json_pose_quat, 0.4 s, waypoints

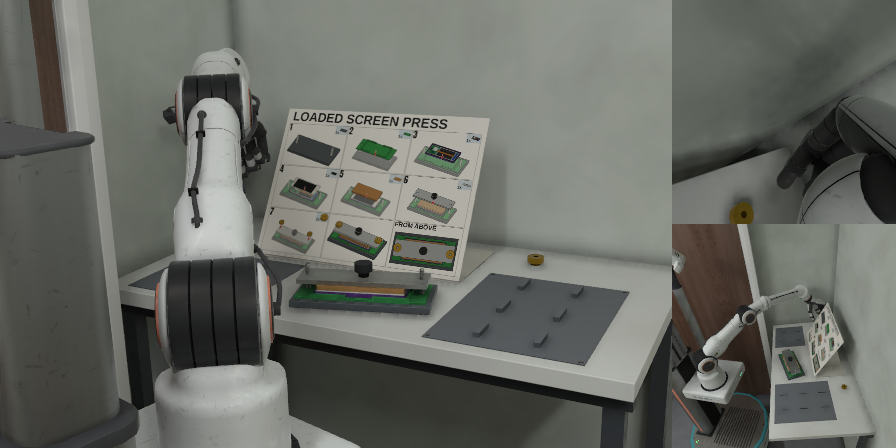R 641 631 90, 12 -10 -99, 64 77 0, 24, tips 21 34 176, 22 98 178, 9 62 105, -14 57 94, -30 56 85. Base. Camera -497 -710 519, 70 66 -27, 68 -73 -3
{"arm": {"position": [0.641, 0.631, 0.090], "rotation": [0.074, 0.340, 0.937, -0.029], "gripper": 0.024, "thumb": [0.021, 0.034, 0.176], "index": [0.022, 0.098, 0.178], "middle": [0.009, 0.062, 0.105], "ring": [-0.014, 0.057, 0.094], "little": [-0.030, 0.056, 0.085]}, "base": [0.000, 0.000, 0.000]}

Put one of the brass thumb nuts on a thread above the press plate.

{"arm": {"position": [0.644, 0.630, 0.019], "rotation": [0.073, 0.345, 0.935, -0.025], "index": [0.021, 0.098, 0.178], "middle": [0.008, 0.062, 0.105], "little": [-0.030, 0.055, 0.084]}}
